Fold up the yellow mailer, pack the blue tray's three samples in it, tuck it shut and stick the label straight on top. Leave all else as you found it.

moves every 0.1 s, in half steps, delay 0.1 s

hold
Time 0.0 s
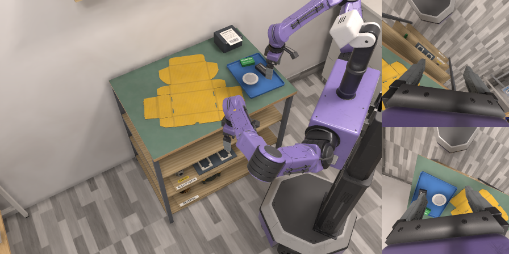C554 R572822561500600500453500412094e645750598 L521832474500600500453500412094e539749397

E501508
E504524
E506538
E506537
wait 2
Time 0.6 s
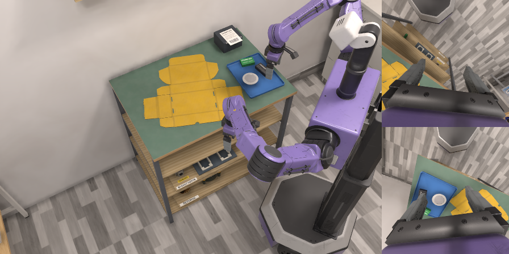C554 R572822561500600500453500411094e645750598 L521832474500600500453500412094e539749397

hold
hold
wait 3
R500494500 L500494500
R500480500e500482500 L500480500e500482500
R500460500e500462500 L500460500e502462499
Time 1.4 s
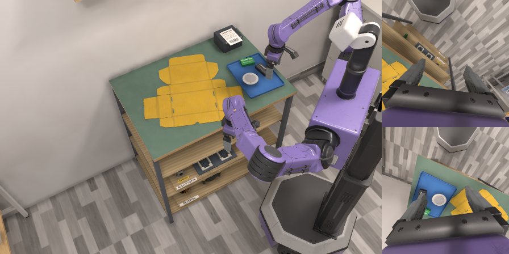C554 R572822561500600500453500411094e646749598 L521832474500600500453500412094e539749397

R500444500e500446500 L500444500e500446500
R502440499e500440500 L502440499e500440500
R502448499e498444501 L502448499e498444501
R500466500e498460501 L500466500e498460501
hold
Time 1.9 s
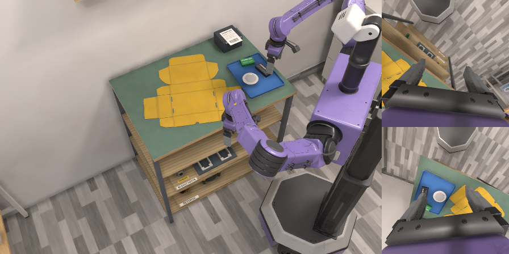C554 R572812561500600500453500411094e646739598 L521822474500600500453500412094e539739397

hold
hold
L500498500
hold
hold
B500500501
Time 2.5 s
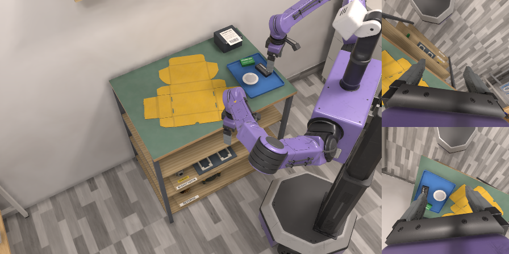C554 R572811561500600500453500411094e645738598 L521821474500600500453500412094e539738397

B500500507
B500500517
B500500530
B500500542
R498498496 L500500496 B500500552
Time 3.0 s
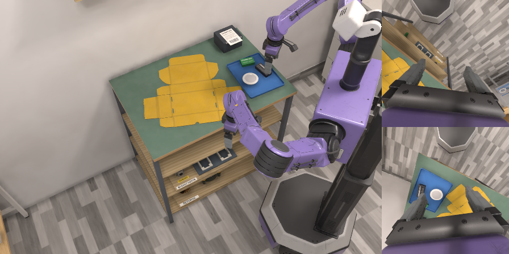C554 R567811558500600500458500409094e641738598 L521821468500600500458500409094e542738393

B501500561
B501500568
R499500498 B501500575
L499500498 B500500581
B500500585
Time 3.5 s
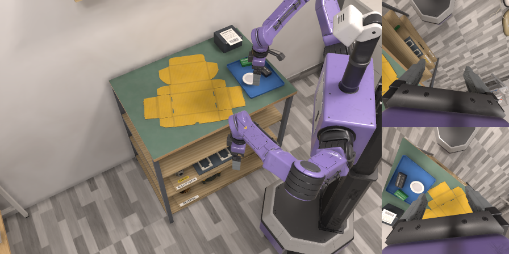C554 R548811538500600500483500402094e607738595 L526821440500600500483500402094e567738372

B500500587
B501500587
B501500586
B500500583
B500500579
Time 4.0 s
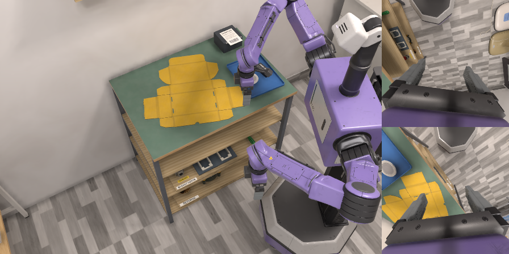C554 R533811511500600500512500401094e573738582 L541821410500600500512500401094e600738357

B500500573
B501500566
B500500557
B500500547
R499500502 B500500536
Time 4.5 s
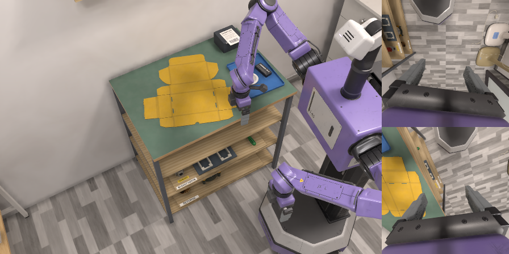C554 R528811488500600500534500406094e551738567 L558821391500600500534500406094e627738352

L499498504 B501500525
B500500513
R499500504 B503500504
B509500500
L499500502 B520500500
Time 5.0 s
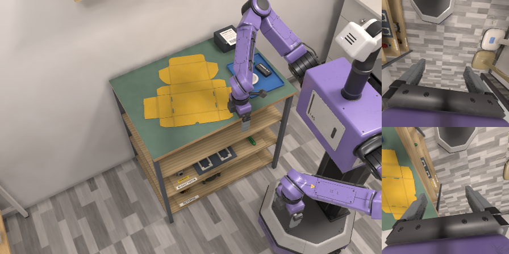C554 R526810483500600500538500408094e545738562 L561820388500600500538500407094e631738352

B530500500
B540500500
B548500500
B556500500
B562500500
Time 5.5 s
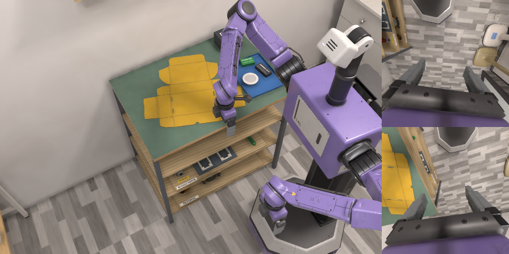C554 R508811475500600500538500408094e527738555 L542821380500600500538500408094e612738344

B568500500
B572500500
B575500500
B576500501
B575500501
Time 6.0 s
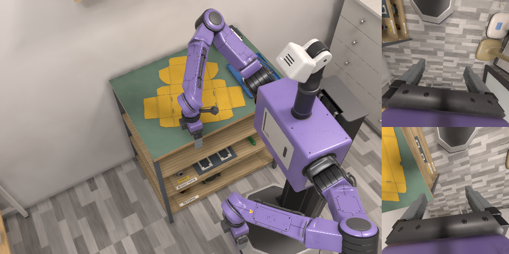C554 R478811463500600500538500408094e501738544 L512821368500600500538500407094e586738334

B573500501
B570500500
B566500500
B561500500
B553500500
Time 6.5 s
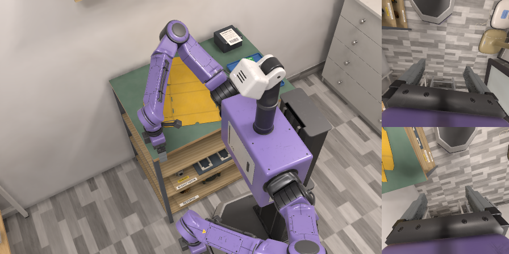C554 R445811449500600500538500408094e468738530 L480821355500600500538500408094e554738320

B545500500
B536500500
B526500500
B516500500
hold
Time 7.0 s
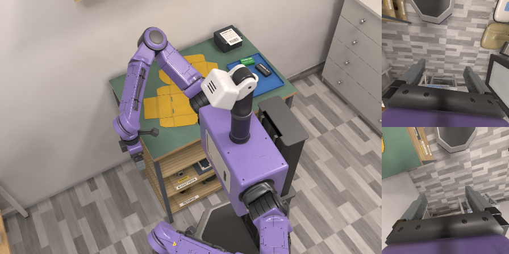C554 R427811442500600500538500408094e447738522 L461821347500600500538500408094e533738312

B501500495
B499500488
B499500479
L497500501 B500500471
R497502501 B500500463
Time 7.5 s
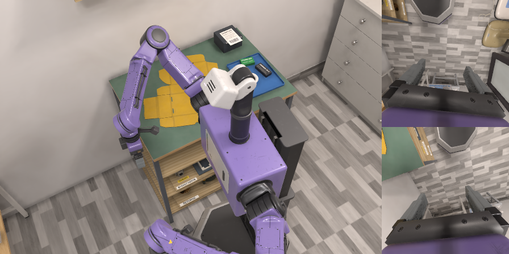C554 R428811446500600500535500406094e449738524 L459821350500600500535500406094e529738312

B501500455
R501500503 L499500502 B500500449
B500500442
B500500436
B500500430
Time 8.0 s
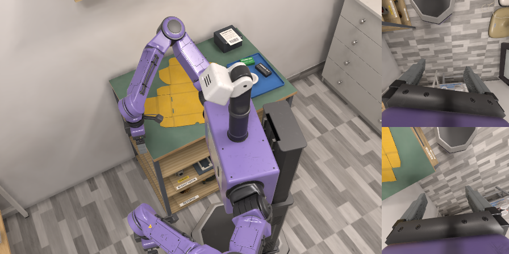C554 R432811466500600500516500401094e469738539 L444821366500600500516500401094e504738315

R500500502 B500500425
B500500421
L500498502 B500500417
B500500414
B500500411
